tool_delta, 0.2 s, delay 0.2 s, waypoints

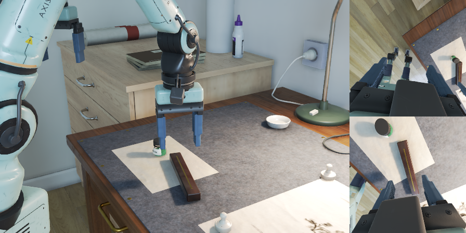R 1 372 794, -1 100 0, 99 1 15, 65. L -295 232 1015, 0 100 0, 96 0 -27, 94. Camera 464, -1 37 93, 100 3 0

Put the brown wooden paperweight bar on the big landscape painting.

R491504514500500495500 L500500500
